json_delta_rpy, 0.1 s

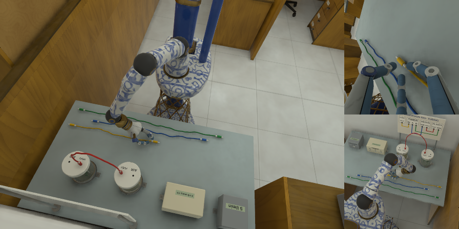R 487 -67 40, 1 72 -70, 1 -70 -72, 25, tips 0 -21 146, 18 10 147, -18 10 147. Base. Camera 951 82 1102, -52 -4 -85, -19 98 7

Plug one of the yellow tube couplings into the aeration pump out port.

{"arm": {"position": {"x": -0.6, "y": 7.1, "z": -2.8}, "rotation": {"roll": 0.2, "pitch": 0.1, "yaw": -0.2}}}
